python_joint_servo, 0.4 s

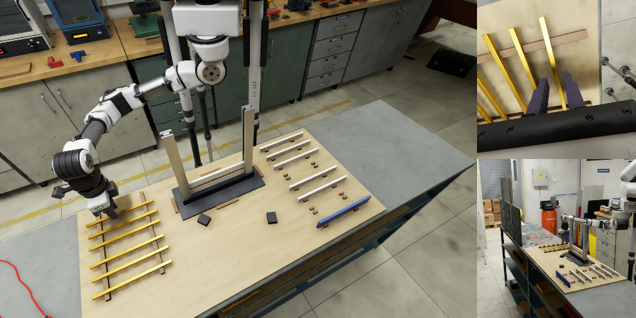R joints 78 73 -78 99 75 -104 77, 690 -258 53, 0 0 -100, -86 -51 0, 26. Torso joints 670. Base. Camera 1017 158 695, -65 -6 -75, -7 100 -2
arm.servo_j([1.364, 1.279, -1.353, 1.736, 1.313, -1.822, 1.343])
arm.gripper.move(0.026)
torso.move(0.670)
base.move(0.000, 0.000, 0.000)

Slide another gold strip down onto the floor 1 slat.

arm.servo_j([1.368, 1.258, -1.371, 1.734, 1.290, -1.806, 1.336])
arm.gripper.move(0.000)
